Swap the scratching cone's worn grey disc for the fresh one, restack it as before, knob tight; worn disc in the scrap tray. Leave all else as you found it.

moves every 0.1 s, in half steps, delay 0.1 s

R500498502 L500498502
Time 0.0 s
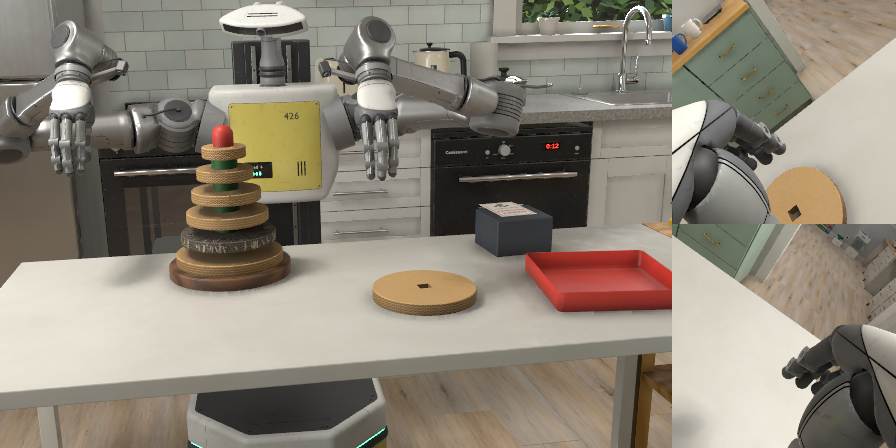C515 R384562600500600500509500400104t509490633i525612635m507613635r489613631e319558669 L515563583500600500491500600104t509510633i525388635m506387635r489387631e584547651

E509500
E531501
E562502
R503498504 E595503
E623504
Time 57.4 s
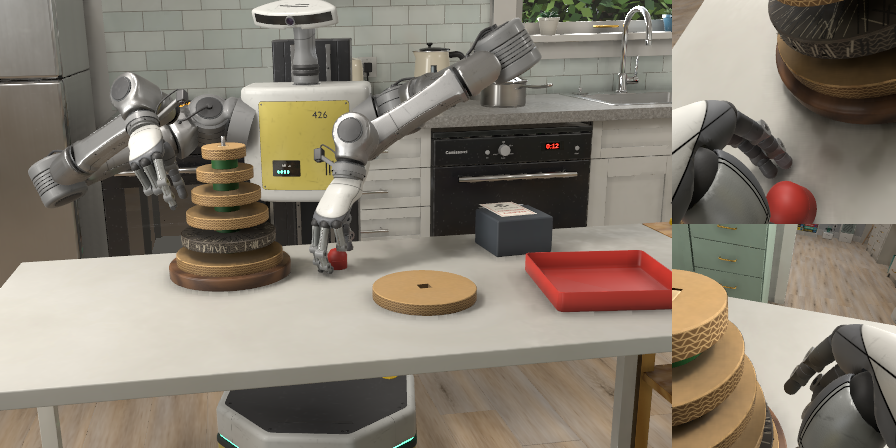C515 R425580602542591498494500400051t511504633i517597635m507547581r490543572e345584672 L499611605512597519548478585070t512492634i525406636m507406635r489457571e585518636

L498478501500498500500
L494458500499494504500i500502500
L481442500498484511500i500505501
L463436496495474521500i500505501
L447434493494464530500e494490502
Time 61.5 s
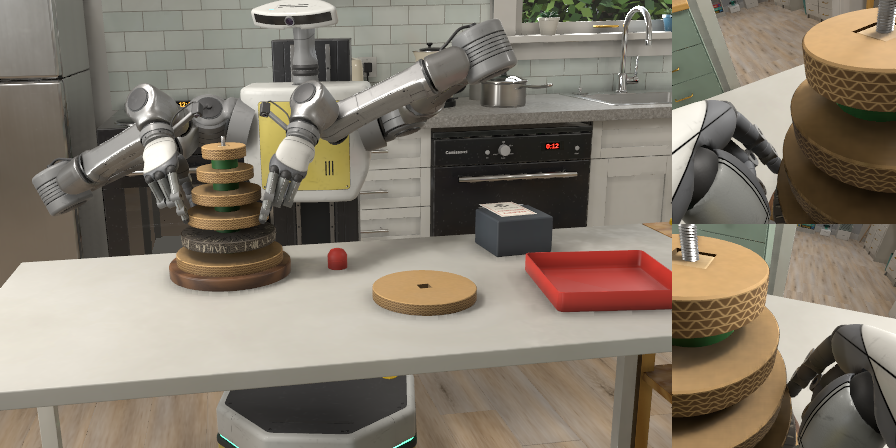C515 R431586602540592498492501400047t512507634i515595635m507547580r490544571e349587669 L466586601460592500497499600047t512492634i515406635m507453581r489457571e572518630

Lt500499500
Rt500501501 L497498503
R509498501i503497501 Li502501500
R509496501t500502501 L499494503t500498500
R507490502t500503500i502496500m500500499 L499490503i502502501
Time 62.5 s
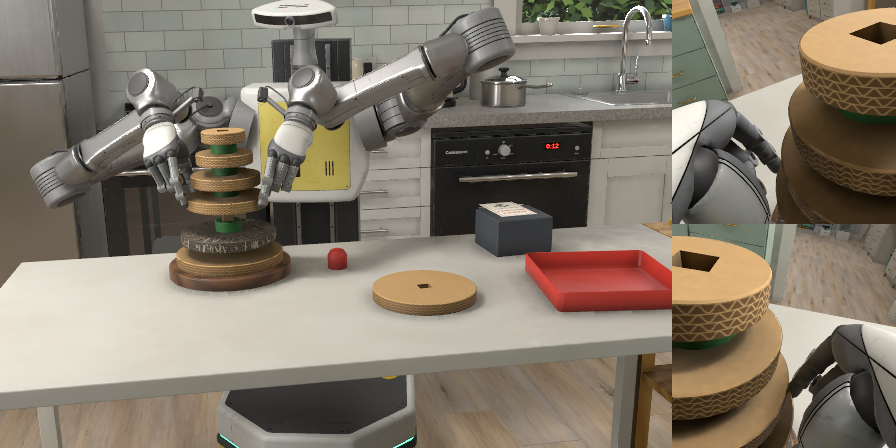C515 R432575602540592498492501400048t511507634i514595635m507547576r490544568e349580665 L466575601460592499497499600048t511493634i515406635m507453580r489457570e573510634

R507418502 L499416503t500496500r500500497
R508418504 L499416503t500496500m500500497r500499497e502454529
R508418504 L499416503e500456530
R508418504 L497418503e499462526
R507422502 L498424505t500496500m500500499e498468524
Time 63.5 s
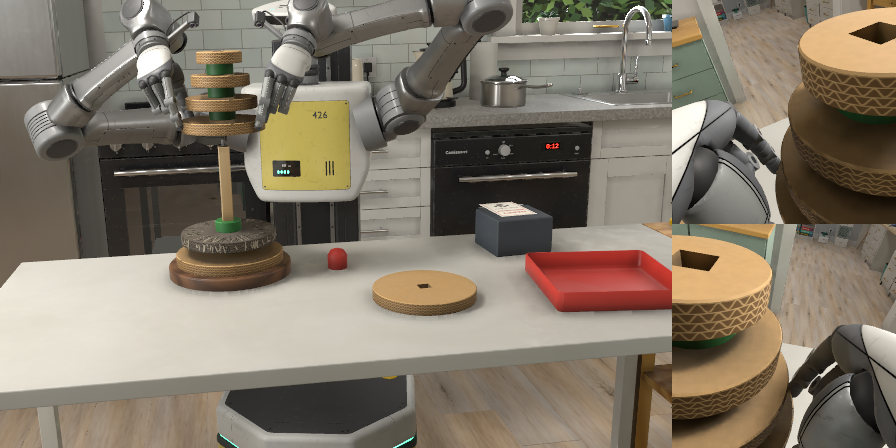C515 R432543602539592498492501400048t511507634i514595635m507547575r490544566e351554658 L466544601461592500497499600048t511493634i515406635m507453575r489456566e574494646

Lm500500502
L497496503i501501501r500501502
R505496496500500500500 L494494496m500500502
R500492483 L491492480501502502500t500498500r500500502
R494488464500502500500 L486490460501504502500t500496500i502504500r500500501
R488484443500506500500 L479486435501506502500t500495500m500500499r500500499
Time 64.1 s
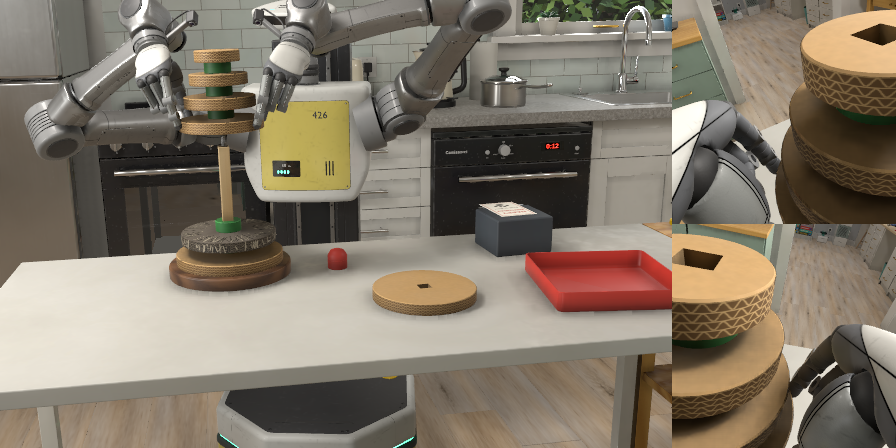C515 R431543599539592498492501400048t511507634i514595635m507547575r490544566e353553657 L465543598460592500498499600048t511494634i514406636m507453577r489456569e572495644

R483482428497508499500 L473482418498508501500i502504500m500500498r500500498e462516471
R480482420497508499500 L470482409498510501500t500495500m500500497r500499497e453518468
R481488422498508501500 L470490411499510503500i502503500e451524464
R483506428498510501500t499504500m500500499r499501499 L473506418499510503500t500497500
R489528438497510499500t499504500 L477528428499510503500i502502501m500500501r500500501
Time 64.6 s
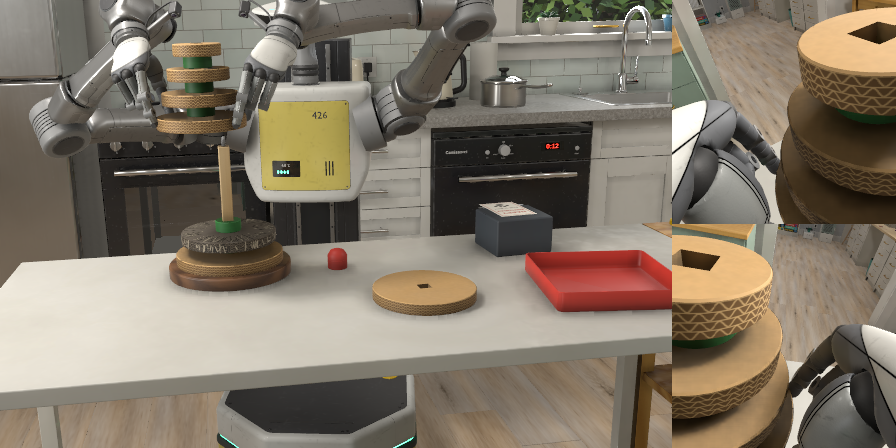C515 R424540579539592495484502401048t511507634i514595635m507547575r490544566e359551651 L459540575461592504506498600048t511493633i515406635m507453574r489455566e561500636

R491554450497510499500t499504500 L479554440499508503500
R492574460498508501500t499504500 L480574450499508503500t500498501i502502501m500500502r500501502
R494584466498508501500t499504500 L482584455499510503500t500496500i502504500e477556466
R497588467497508499500t499504500 L483588459499510503500m500500499r500500499e476556468
R497590467497510499500t499504500 L483590459498510501500t500495500i501504500e473562467
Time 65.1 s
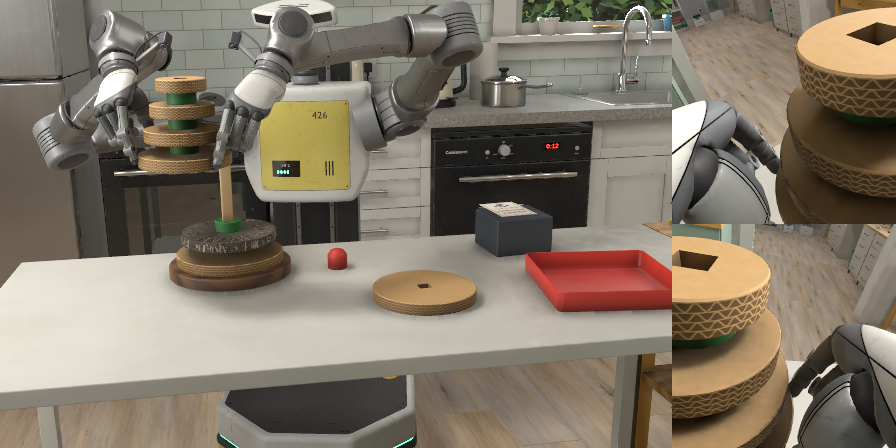C515 R421557566538592492476502403048t511507634i514595635m507547574r489545565e359563651 L454558559461592508514498599048t511493634i515406635m507453576r489456568e555513627

R497592467498510501500t499504500 L483590459498510501500m500500498e472566468
R497590467498508501500t499504500 L483590459499510503500r500500499e468566471
R497590467500508500500t499504500 L483590459499510503500
R496590465499510498500t499504500 L483590457499510503500
R497590467497510499500t499504500 L483590459499508503500
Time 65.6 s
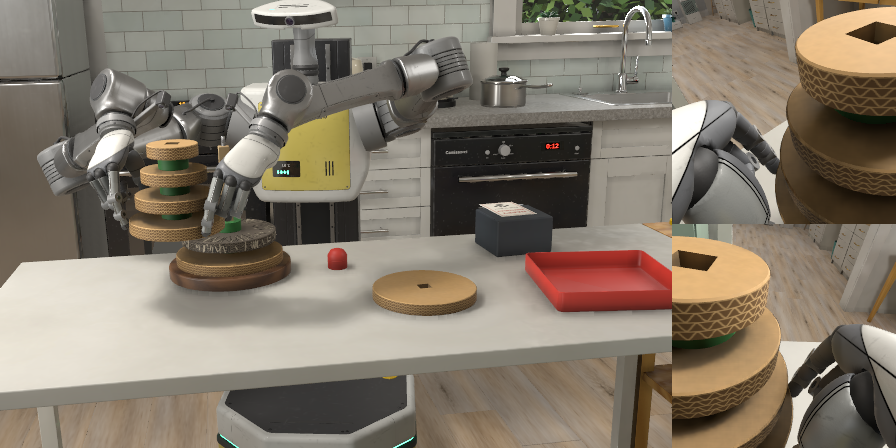C515 R418582557537592489467502406048t511507634i514595635m507547574r489545565e360576652 L451583547462592511523498597048t511493634i514406635m507453574r489456566e548530620

R496588470498508501500t499504500 L482588462499508503500
R497584473498506501500t499504500 L484584467498508501500e451566488
R501576478498506501500t499504500 L488578477498506501500
R502566487t499504500 L491564486
R504550494t499504500 L494550496499502503500
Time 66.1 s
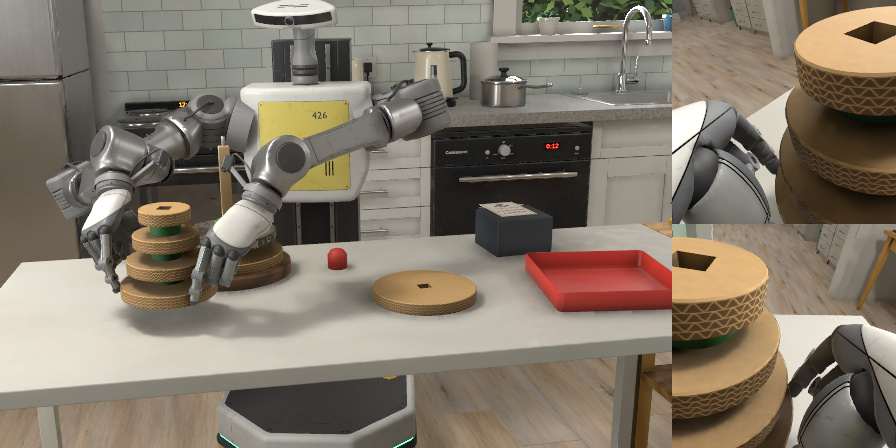C515 R415605549536592486461501408048t511507634i514595635m507547574r489545565e364588653 L448605537462592514529498596048t511493634i514406635m507453574r489456566e539546617

R506536500t499504500e505516502 L496534501
R507520502t499504500 L498520505
R505508502t499504500 L496506506
R506500500499500498500t499504500
R506498500t499504500
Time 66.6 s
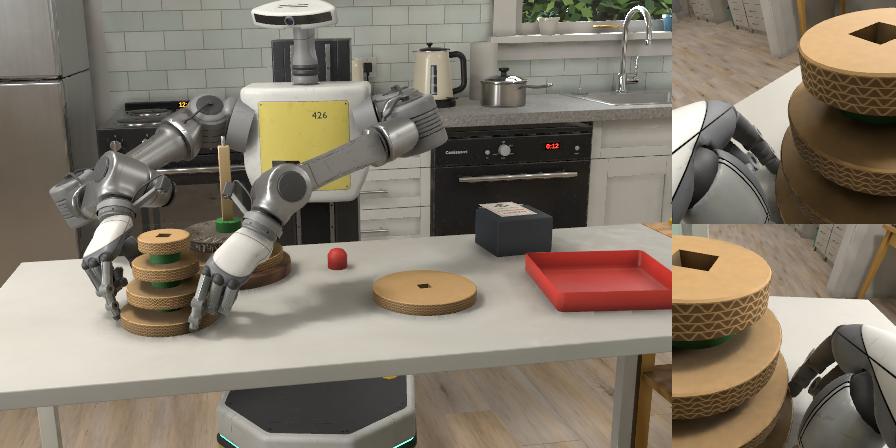C515 R415612549536592485460501408048t511507634i514595635m507547574r489545565e363590654 L447612537462591513530499595048t511493634i514406635m507453574r489456566e538550616

Rt499504500 L498500505
Rt499504500
R504496501t499502500i501497500 L499500504t500497500i501502500
R501496502t500501500i500499500 L503500503t500499500i500501500
R494494506t500499500i500501500 L509496501t500501500i500499500
R488488508 L516490498
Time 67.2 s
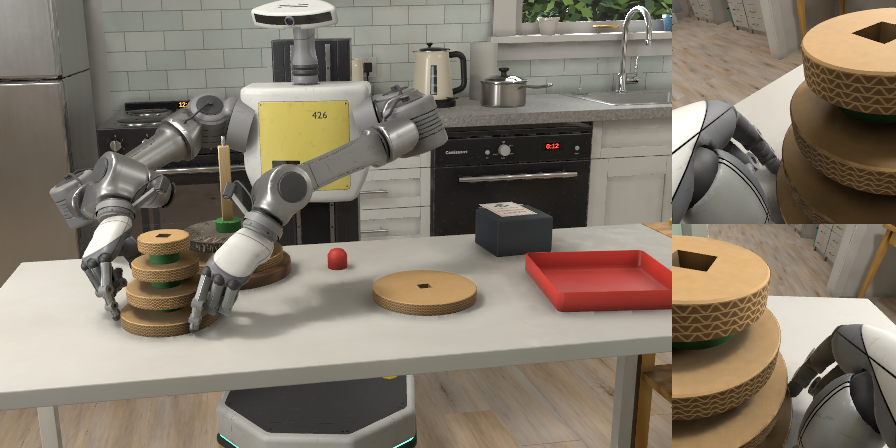C515 R415612549536592485460501408048t511506634i514595635m507547574r489545565e363590655 L448612536461591513530499595048t511493634i514406635m507453574r489456566e538550616

R484478516500498500500t500498500i500502500 L524474502500498500500t500502500i500498500
R484466531499494498500i501503500m500500503r500499503 L532454512499494498500t500502500i501497500m500500503r500501503
R485458554498488494500m500500505r500499504 L543436525499488496500m500500504r500501504e548444509
R489458578499482490500i502501501m500500505r500499505 L555426540501482496500m500500505r500500504e560428515
R500462591500478487500 L564422548501478496500i501499500r500500503
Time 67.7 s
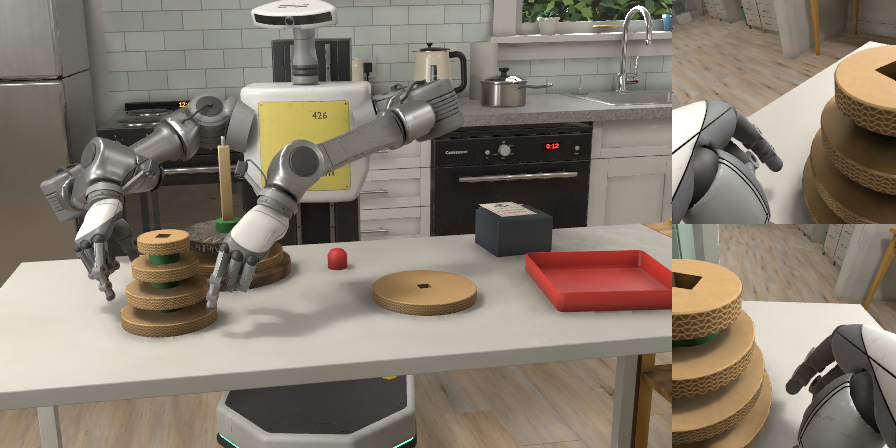C515 R411604560541590487468501405052t511505634i515599635m507547578r489544569e353587663 L458600540462592509521499598051t511495634i515403635m507453578r489457569e550538618

R520460593499476485500 L565424551501476496500
R537460591499476485500i500499500m500500501 L559434560502476493500m500500501
R546458588502476487500 L547452572502478493500
R550458586502476487500 L531472587502478493500e536460523
R553458583499476485500 L517494602502476495500e524466519
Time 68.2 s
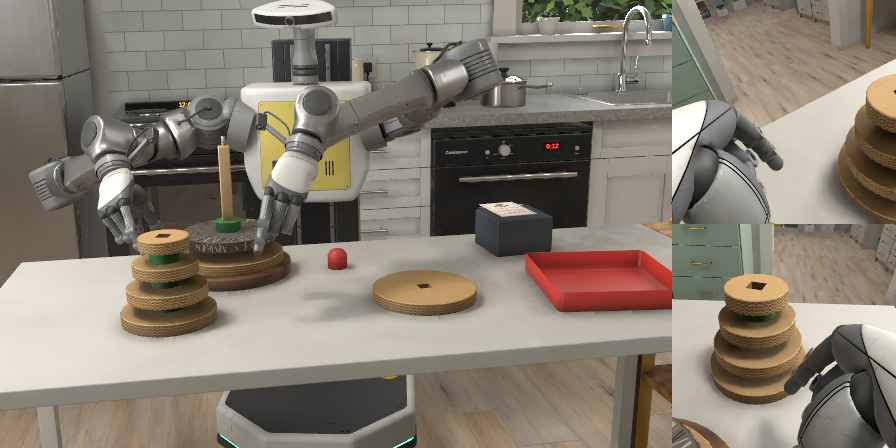C515 R420593584553584496489503401051t511505634i516597636m507547580r489544571e344585675 L471585557466594501499499600052t511496634i516402635m507453580r489457571e567524626

R561460576499474485500 L508506612502476493500
R573462561500474487500 L506510612502476493500
R577468545500478487500 L506512612504476492500e489478506
R568474529500482489500 L506512612504476492500e479472505
R547482517502488493500 L505510615502478493500e469472502
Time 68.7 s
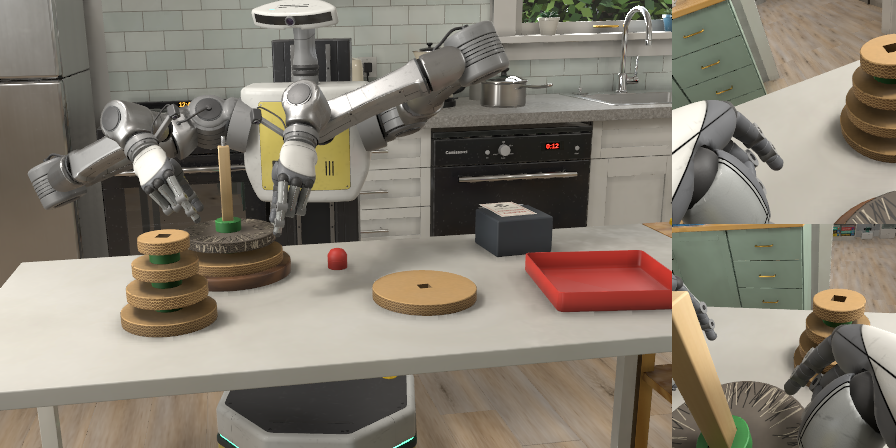C515 R438584599562578507509502400051t511505634i516597636m507547580r489544571e345586674 L473588587471595494476499597052t511496634i516402635m507453580r489457571e567517629

R522490509501494496500 L502510614502478493500e460474499
L503510603502478493500e457474498
L503508582502482493500
L503504556502488495500
R503498501 L502504529
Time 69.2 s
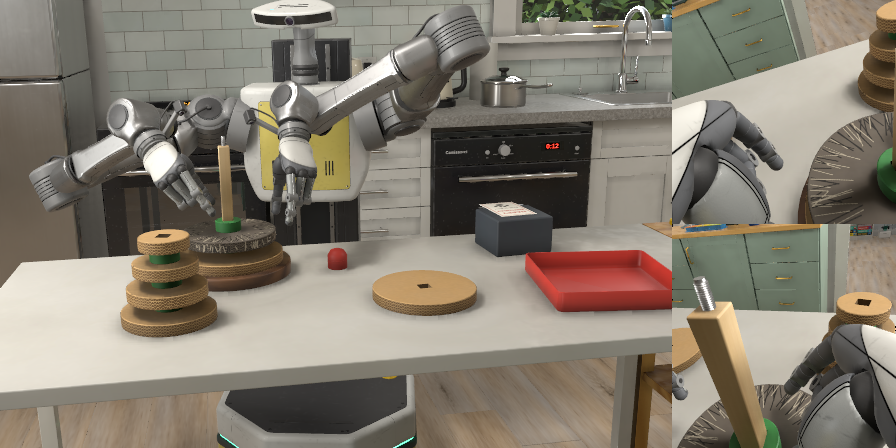C515 R440583600564577509512502401051t511505634i516597636m507547580r489544571e346586673 L473590610476597489460500592052t511496634i516402635m507453580r489457571e558511629

hold
hold
hold
R507504502t500503500i500498500
R512510504t501506500i500495500
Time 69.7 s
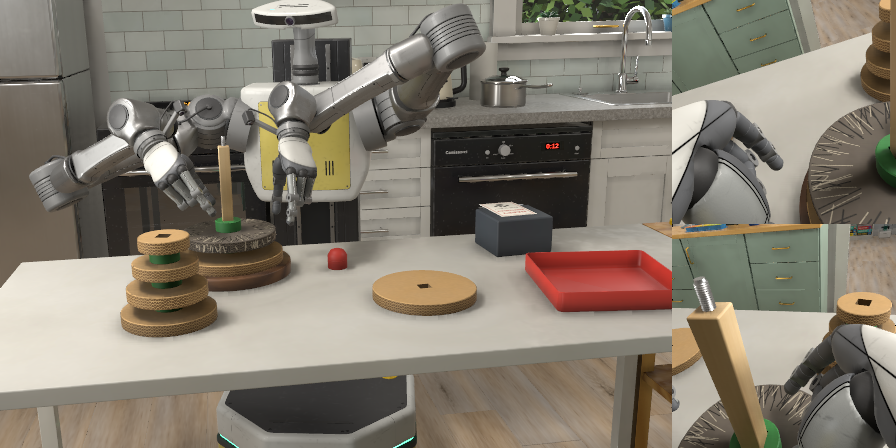C515 R441583600564577509511502401051t511505634i516597636m507547580r489544571e346586673 L473590611477597490460500591052t511496634i516402635m507453580r489457571e557511629

R518516504t501504500i500492500
R523522505t501504500i500496500
R525524504t501504500i500496500
R523524505i500497500
R518520504t500499500i500500499
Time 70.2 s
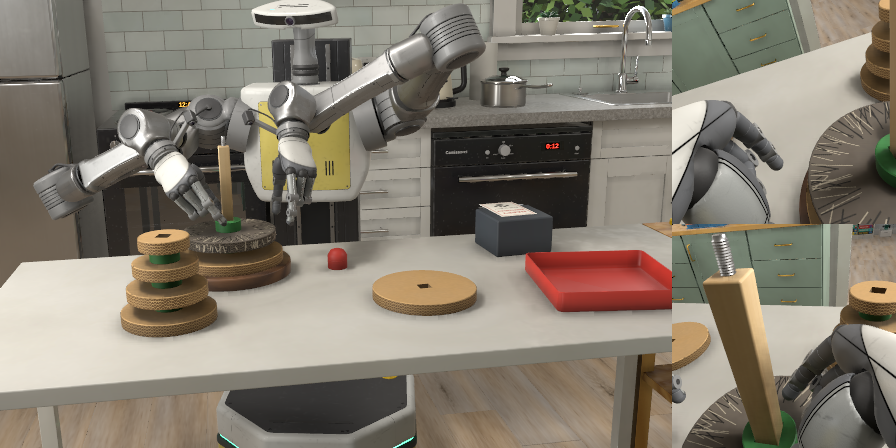C515 R446589601564577509512502401039t512512634i516589636m507547580r489544571e349591671 L473590611477597490460500591052t511496634i516402635m507453580r489457571e557511629

R514514504t500507500i500492500m500500499r501500499
R510506503t500499500i500499500m500501500r501500501
Rt500499500i500498500
Rt500499500i500503500m500500501r500500501
hold
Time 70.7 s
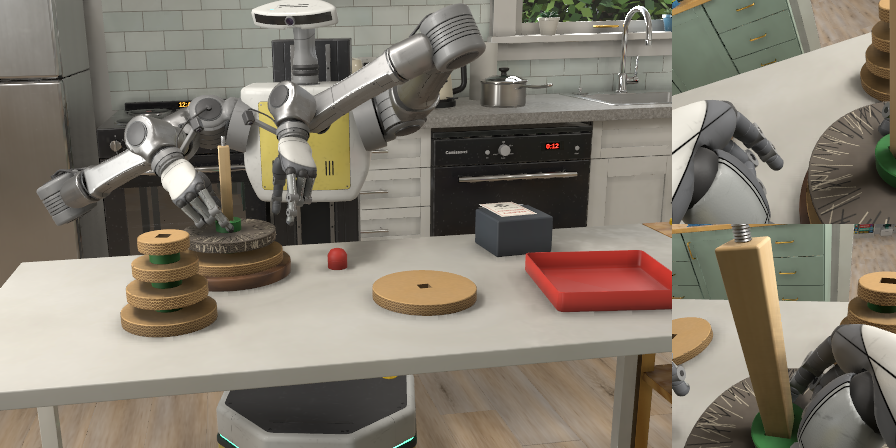C515 R448591601564577509512502401038t512513634i516587635m507547580r490544572e350593671 L473590611477597490460500591052t511496634i516402635m507453580r489457571e557511629

Rt500499500i500498500
Rt500502500i500495500
Rt501506500
Rt502510500i500495500
Rt500501500i500496500
Rt500512498i501484497m500500497r500500498
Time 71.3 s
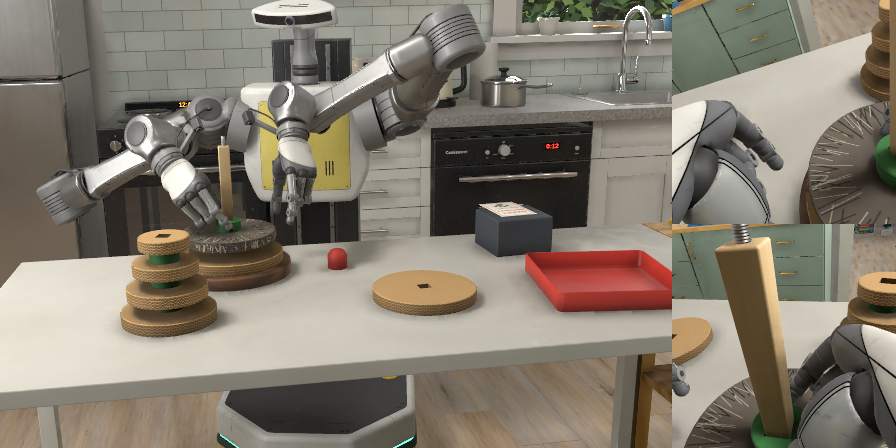C515 R448591601564577509512502401029t513519634i516581636m507547580r490544572e350593671 L473590611477597490460500591052t511496634i516402635m507453580r489457571e557511629

Rt502525494i504471492r500500497
Rt503534490i505466488m500500496r500500497
Rt502529492i504470491m500500497r500500497
Rt502527493i502471491m500500497r500500497
Rt502523495i501475493m500500497r500500497
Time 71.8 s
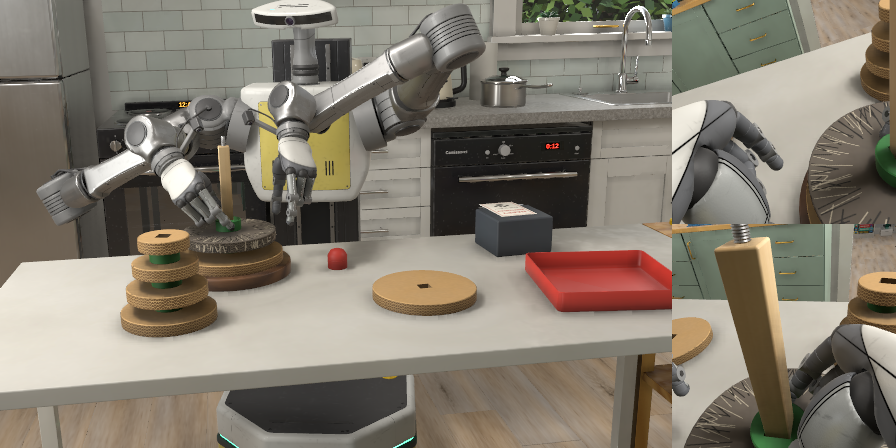C515 R448591601564577509511502401025t514521634i517578635m507547575r490544567e350593671 L473590611477597490460500591052t511496634i516402635m507453580r489457571e557511629

R503496501t501519496i501478495m500500497r500500497
R501494502t501515498i502483497m500500497r500501497
R501486504t501511499i502487498m500500497r500501497
R501472504t500508499i501490498m500500497r500501497
R503452503t500505499i501492499m500501497
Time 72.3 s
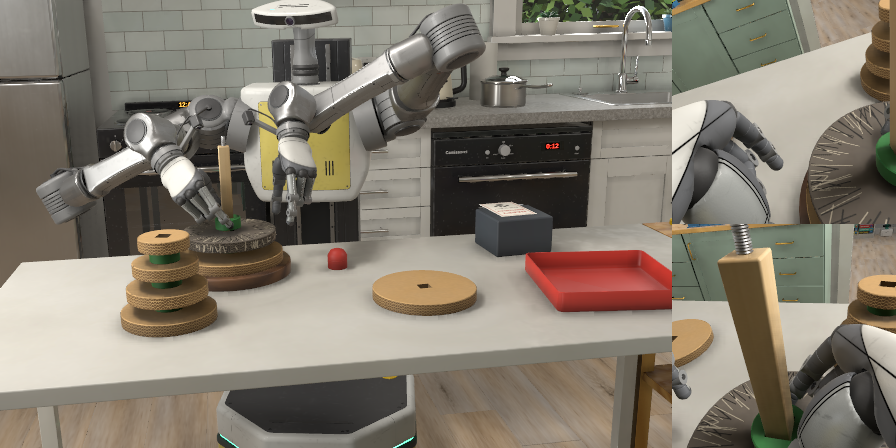C515 R448589601564577509512502401027t514520634i516579636m507547570r490545562e349591670 L473590611477597490460500591052t511496634i516402635m507453580r489457571e557511629

R503436501t500503499i501494499m500501499r499501499
R501426504i501494499m500500501r499501501
R501422504t500507499i500492499m500500502r500500502
R503420501t501511499i501487498m500500501r500500501
R501420502t501514498i502484497m500501499r500500499
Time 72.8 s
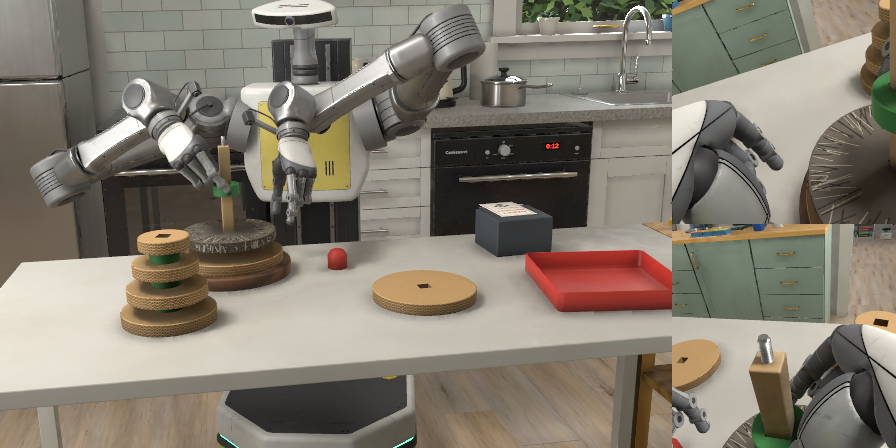C515 R448570601564577509511502401027t514520634i516579636m507548571r489545563e350579664 L473590611477597490460500591052t511496634i516402635m507453580r489457571e557511629

R501422504t501513498i502485497m500501498r500501498
R501422504t500510498i501487497
R503422501t500508499i501489498
R503424503t500507499i501490498m500500499
R501438504t500507499
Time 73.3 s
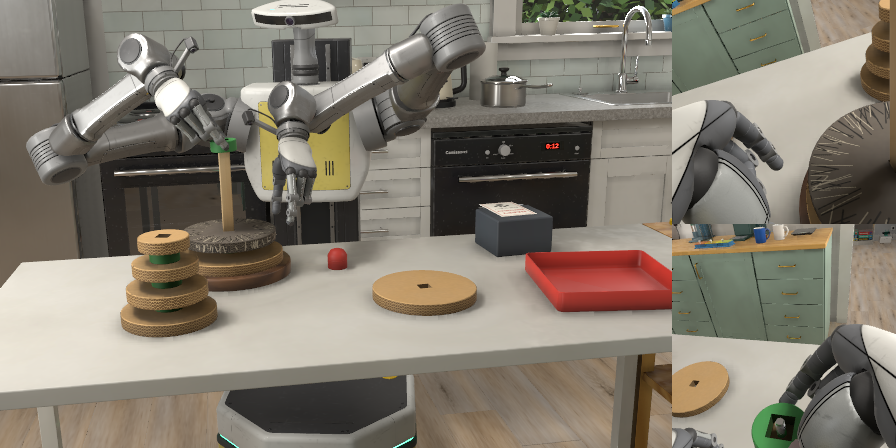C515 R448549601564577509512502401028t513519634i516578635m507549568r489546561e352565658 L473590611477597490460500591052t511496634i516402635m507453580r489457571e557511629

R501454502t500507499
R502476499t500510499
R503492501t500512498i501489498
Rt501513498i502488498
Rt501513498
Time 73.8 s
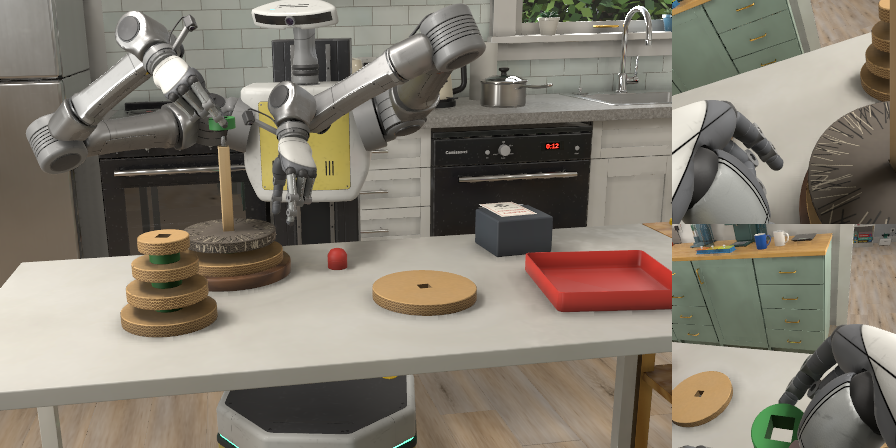C515 R448544601564577509512502401028t513519634i516578635m507549568r489546561e352561657 L473590611477597490460500591052t511496634i516402635m507453580r489457571e557511629

R499496503t500512498r500500499
R483488506500496500500t501511499
R465482508500490500500t500511499
R445490511500484500500t500511499i500489498
R434508513501478502500t500511498i500490498 L501498502
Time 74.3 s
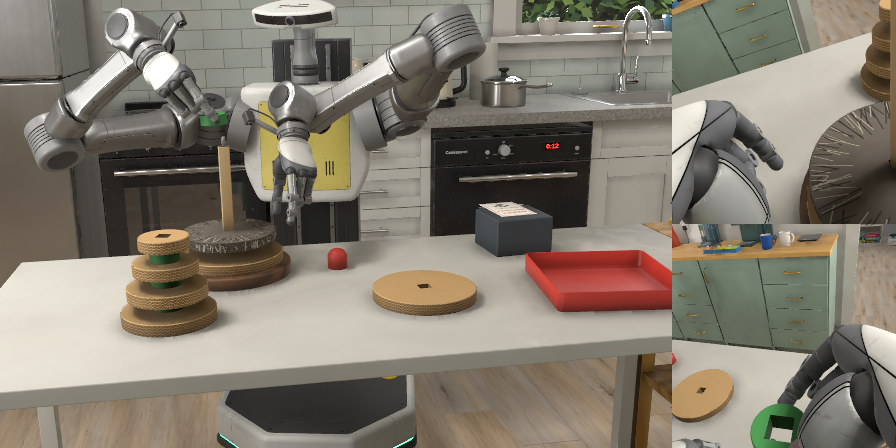C515 R441542602563577513518502402028t513519634i517578635m507549568r489546560e349561661 L473590611477597490460500591052t511496634i516402635m507453580r489457571e557511629

R432538511501476502500t501510498i501491498
R436562510500478500500t500509499i501492499
R438574511500478500500t500508499
R440576511501476502500t501512498i501490498
R440578511501476502500t501512498
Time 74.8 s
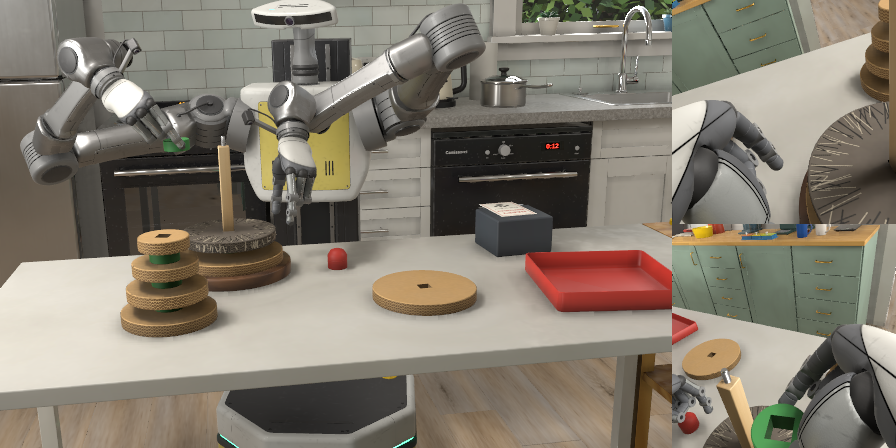C515 R423558606559577526539502408028t513519634i516578636m507549568r489546560e342572673 L473590611477597490460500591052t511496634i516402635m507453580r489457571e557511629

R440578511501478502500t500510499
R445580511499478503500t500509499
R452582508499476503500t500511498
R460588508501476502500t501512498
R468592505501476502500t501513498i501489498
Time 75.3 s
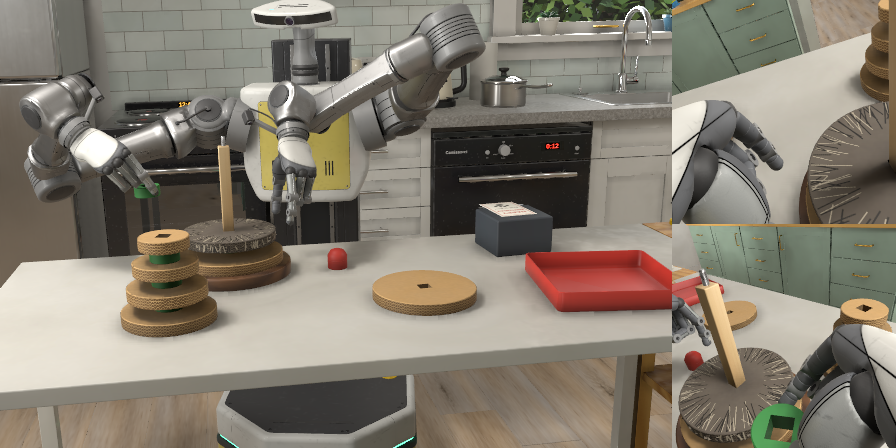C515 R408581608552577537557501418028t513519634i516578635m507549568r489546560e340584681 L473590611477597490460500591052t511496634i516402635m507453580r489457571e557511629

R472594506501478502500t501513498i501488498
R474592505501478502500t501513498
R479586505499482503500t501512498
R484578503499488503500t500511499
R492560503t500510499i501489498
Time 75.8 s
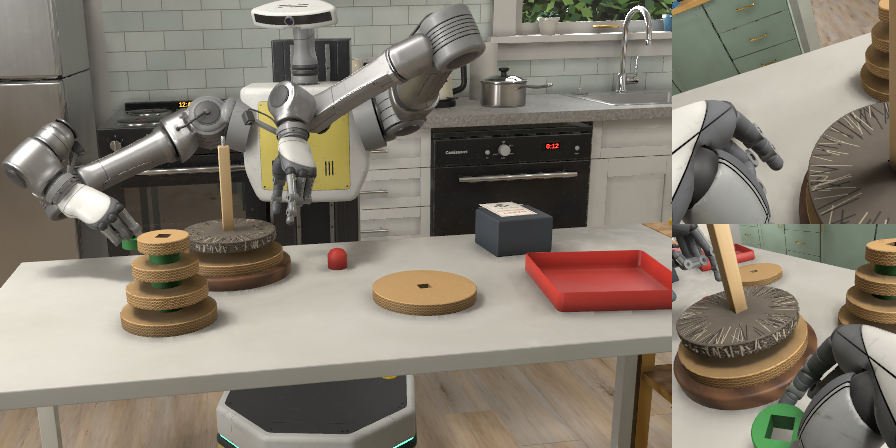C515 R400605609544577546571502429028t513519634i516578635m507549568r489546560e343595684 L473590611477597490460500591052t511496634i516402635m507453580r489457571e557511629

R501542502t500510499i501490498
R503526501501498502500t500510499
R503514501500498500500t500509499i501492499
R503504501t500509499
Rt500509499
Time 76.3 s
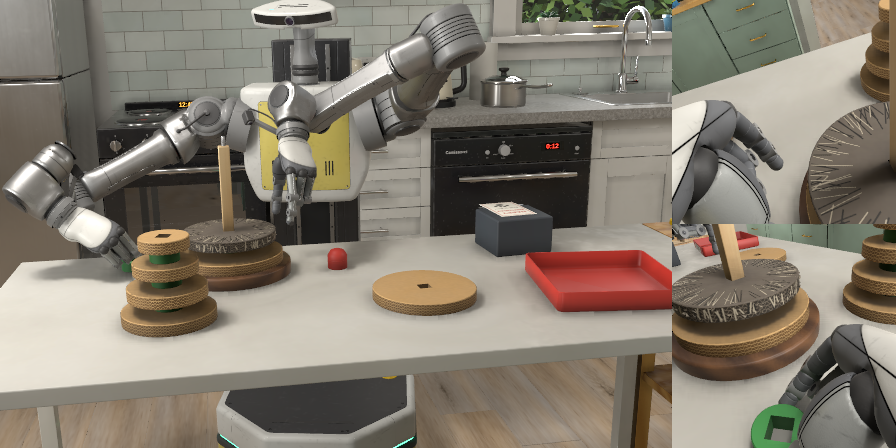C515 R400612609543577546572502430028t513519634i516578636m507549568r489546560e344598685 L473590611477597490460500591052t511496634i516402635m507453580r489457571e557511629

Rt500508499
Rt500507499i501493499r500500501
Rt500505499i501495499
Rt500502500i500498500r500500501
Rt500500501i500501500r500500499
Rt500499500r500500499
Ri500501500
Rt500499500i500501500
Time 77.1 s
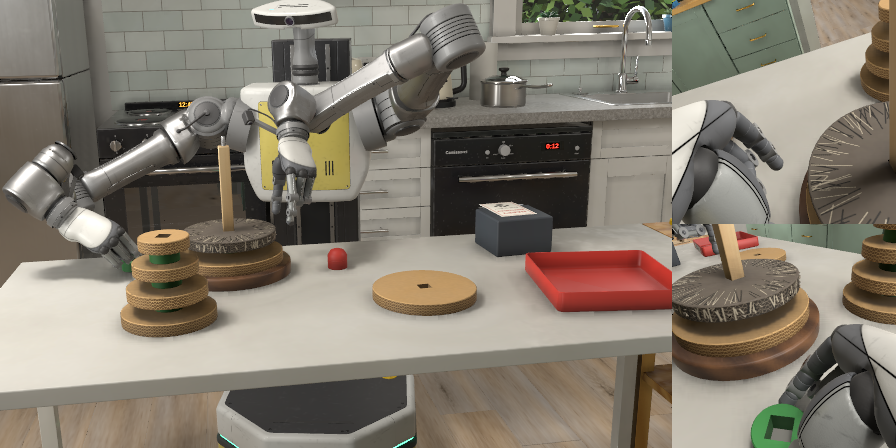C515 R400612609543577546572502430031t513517634i516580636m507549568r489546560e344598685 L473590611477597490460500591052t511496634i516402635m507453580r489457571e557511629

Rt500497500i500503500
Rt499494500i500508500m500499504r500499503
Rt499492500i500511500m500499506r500499506
Rt499492500i500511500m500500506r500499506
Rt499496500m500500506r500499506
Rm500499506r500499505
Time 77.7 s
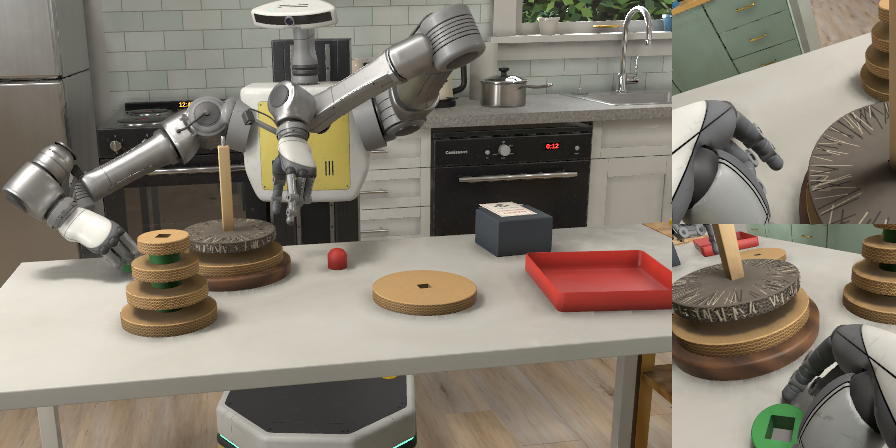C515 R400612609543577546572502430046t512508634i516592636m507548574r489545566e344598685 L473590611477597490460500591052t511496634i516402635m507453580r489457571e557511629

R501496502t500501500m500499505r500499504
R500494500
R497490497r500499501
R492478490
R490464482499502503500r500500501
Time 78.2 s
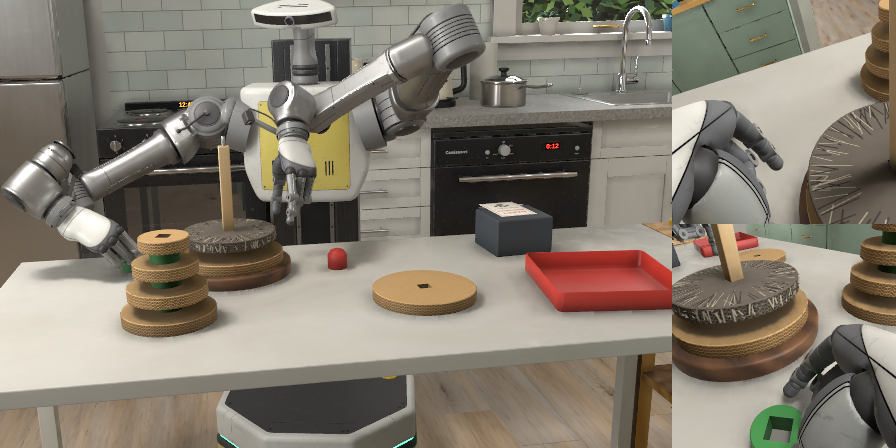C515 R399611609543577546572502430046t512508634i516594636m507547580r489543571e344597683 L473590611477597490460500591052t511496634i516402635m507453580r489457571e557511629

R504454475494510508500
R525450470491520516500
R554448468485530524500
R576450469480538528500
R589452469477540530500e513482466
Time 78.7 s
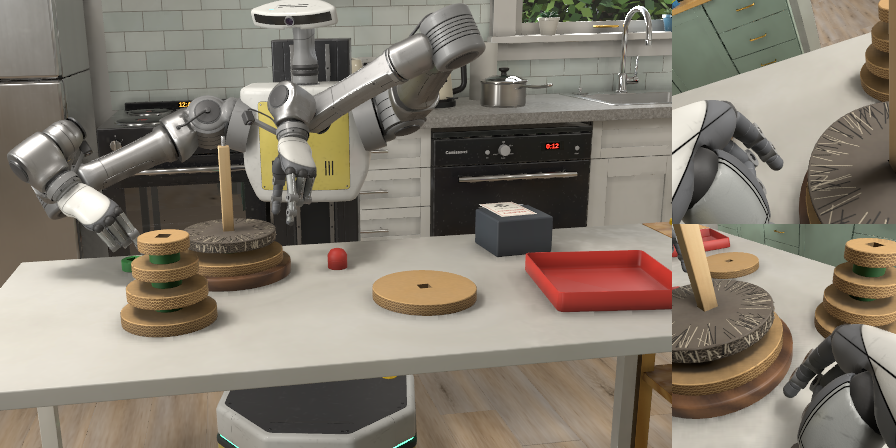C515 R406599600538586533558505419046t512508634i516594636m507547580r489544572e343589678 L473590611477597490460500591052t511496634i516402635m507453580r489457571e557511629

R589452471477540530500e524482449
R574460476481534524500
R555470483485526518500
R531482491491514510500
R513494500
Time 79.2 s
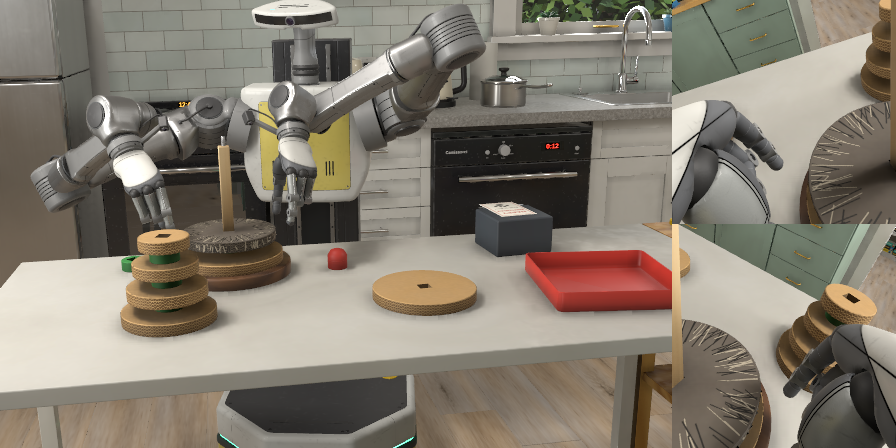C515 R424590592524597508531501405046t512508634i516594636m507547580r489544572e349585667 L473590611477597490460500591052t511496634i516402635m507453580r489457571e557511629

hold
hold
R506506504 L498508501t500498500i500503500
R513516506 L493518498t500497500
R517524507 L486524496t500494500i500506500m500500498r500500498
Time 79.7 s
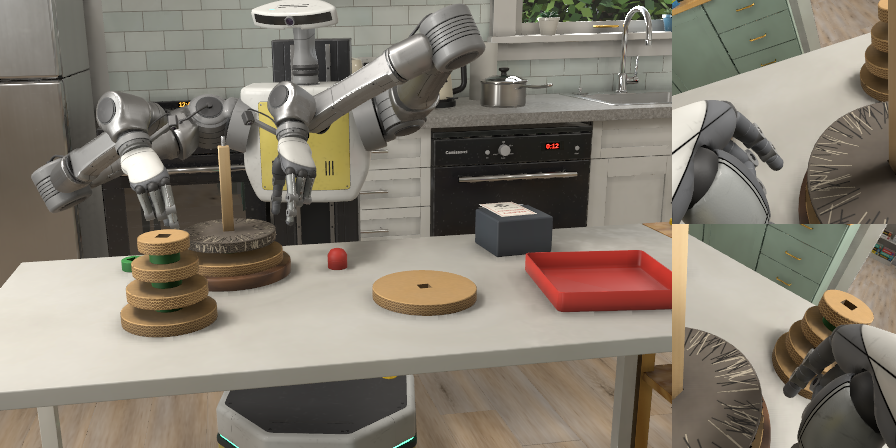C515 R425591592524597507530500405046t512508634i516594636m507547580r489544572e349586667 L473591611477597490460500591050t511495634i516404635m507453580r489457571e556512628

R520524508 L483524495t500498500i500502500m499500500r500500501
R520516508 L483516495t500499500m500500501r500500501
R518508509 L486506496m500500501r500500501
R515502507 L490500497
R511498507 L493500498
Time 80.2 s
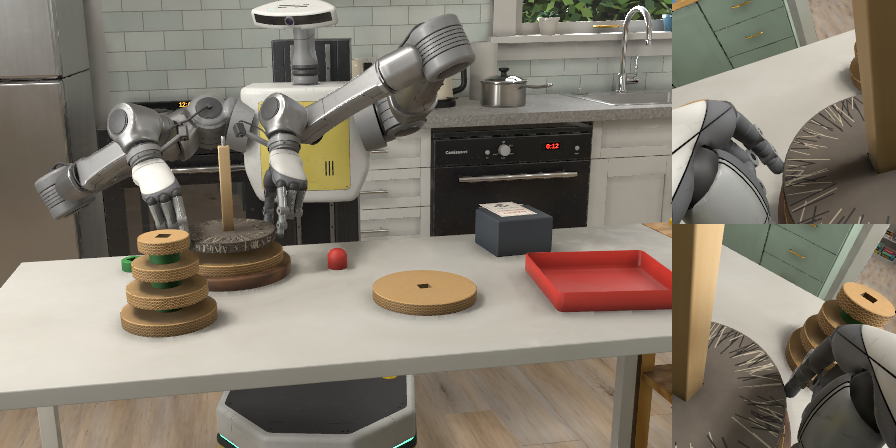C515 R429596594524597507530500405046t512508634i516594636m507547580r489544572e351589667 L468596609477597490460500591046t512492634i516407635m507453580r489457572e551515626

Rt500501500i501498500r500500499
R508498504t500503500i501496500m500500497r500500497 L498498501
Rt500503500
Rt500503500m500500496r500500497 Li501500501
Rt500503500m500500497r500500497
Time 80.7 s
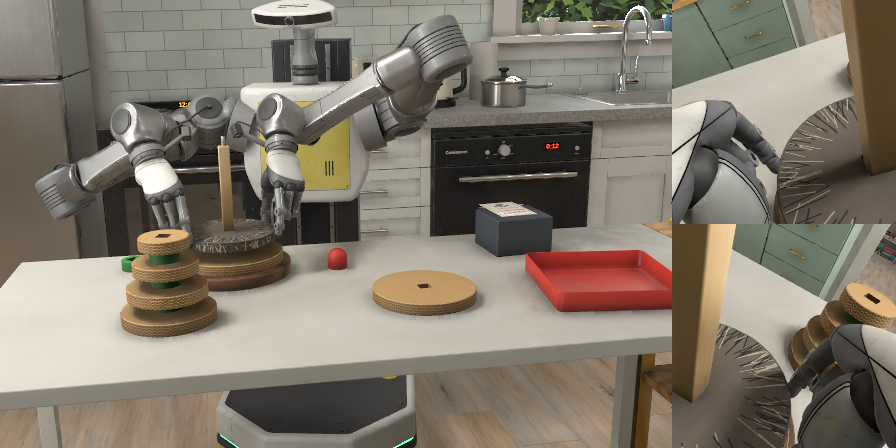C515 R429596594524597507530500405047t511507634i515594635m507547577r489544569e351589667 L468596609477597490460500592047t512493634i515406635m507453580r489457571e551515625

R506494504 L498492501i502501501
R506486504 L500486500i501501500
R506472504 L501472502t500495500i501504500m500500498r500500498
R505458502 L499458503t500495500m500500496r500500497e503470514
R507442502 L498442501t500495500r500500497
